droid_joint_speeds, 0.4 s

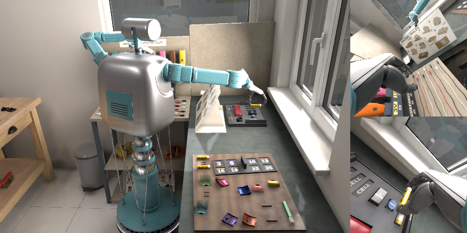R joints 79 66 -87 81 46 -75 93, 527 -549 116, 0 0 -100, 38 -92 0, 60, tips 15 10 124, 21 85 125, 4 85 125. L joints 140 63 -112 132 108 -54 13, 373 159 352, 0 0 -100, -58 82 0, 30, tips 15 -25 125, 21 -69 125, 4 -69 125. Torso joints 326. Base. Camera -1194 -983 878, 77 47 -44, 50 -86 -5

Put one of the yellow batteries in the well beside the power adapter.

[0.00, 0.01, 0.00, 0.01, 0.00, 0.00, 0.00, 0.53, 0.000, 0.000, 0.000, 0.000, 0.000, 0.000, 0.000, 0.000, 0.000, 0.00, 0.00, 0.00, 0.01, 0.00, 0.00, 0.01, 0.69, 0.000, 0.000, 0.000, 0.000, 0.000, 0.000, 0.000, 0.000, 0.000, 0.000, 0.108, -0.020, 0.223]
